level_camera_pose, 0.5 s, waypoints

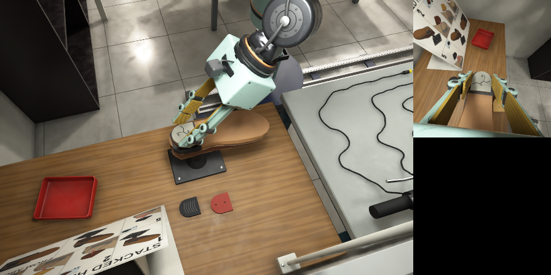R -47 584 342, -57 80 -16, -27 0 96, 55. Camera 1555, 1 88 48, 100 -1 0
R488646336443580484473500596055

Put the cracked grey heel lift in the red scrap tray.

R484637334443581482470500595047
